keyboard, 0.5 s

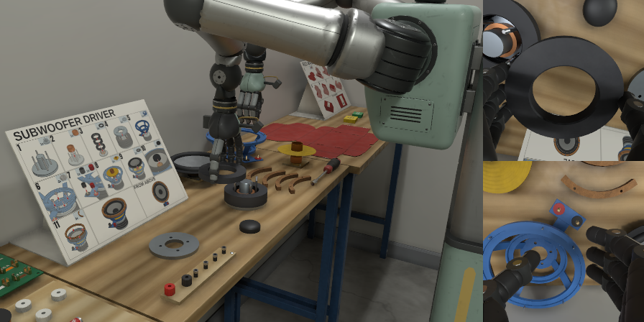R 48 358 1507, 1 100 0, -43 0 -90, 48, tips 0 -34 145, 23 32 147, 0 32 147, -23 32 147. L -34 401 1117, -1 100 -1, -29 -1 -96, 113, tips 0 67 145, 23 -60 147, 0 -64 146, -23 -60 147. Base. Camera 1380, 1 32 95, 100 -3 0

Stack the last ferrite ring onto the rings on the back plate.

R> d1 w1 x1 L> d56 f21 w76 e6 x15
